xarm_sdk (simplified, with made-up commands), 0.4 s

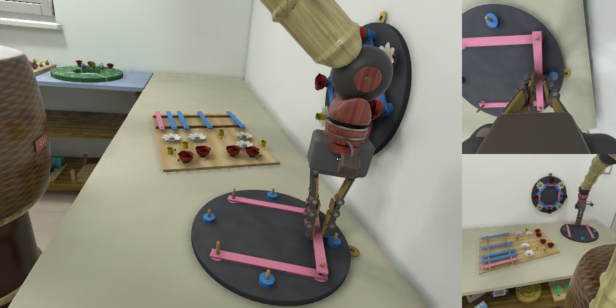R 774 -262 828, 0 0 -100, 95 -32 0, 17. Base. Camera 513 -656 1161, 18 89 -42, 98 -15 10
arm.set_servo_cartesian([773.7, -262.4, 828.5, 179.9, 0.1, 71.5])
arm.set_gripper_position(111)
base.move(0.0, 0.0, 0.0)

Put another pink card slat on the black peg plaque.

arm.set_servo_cartesian([774.0, -262.5, 813.9, 180.0, 0.0, 71.5])
arm.set_gripper_position(207)
base.move(-0.1, 0.0, 0.0)
